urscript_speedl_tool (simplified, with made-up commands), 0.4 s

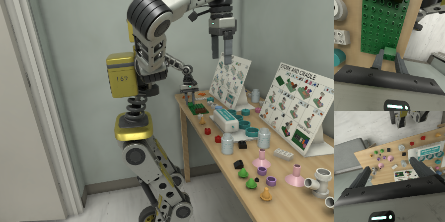R 163 139 803, 0 100 0, -13 0 99, 110. L 102 526 1483, 2 99 -14, -99 0 -14, 30. Base. Camera 552, -3 36 93, 100 9 0

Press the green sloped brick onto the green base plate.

right: speedl(in_tool([0.000, 0.000, 0.000, 0.00, 0.00, 0.00]), a=5)
right: rq_move(0)
left: speedl(in_tool([0.000, 0.000, -0.003, 0.02, 0.00, 0.00]), a=5)
left: rq_move(148)
set_base([0.000, 0.000, 0.000])
